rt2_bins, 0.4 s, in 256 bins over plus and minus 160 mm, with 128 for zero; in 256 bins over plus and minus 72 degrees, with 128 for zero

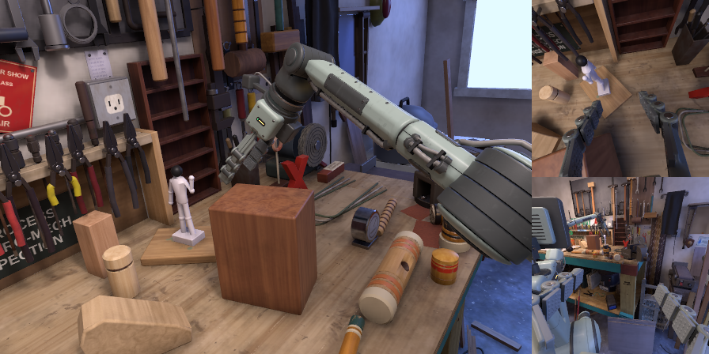R 305 -335 157, 39 92 -7, 89 -39 -22, 116. L 549 693 172, 40 50 -77, 78 -63 -1, 67. Camera -137 701 419, 93 -8 -37, -11 -99 -8

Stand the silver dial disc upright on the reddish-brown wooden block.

0 128 128 128 128 128 128 0 126 54 120 119 135 123 92
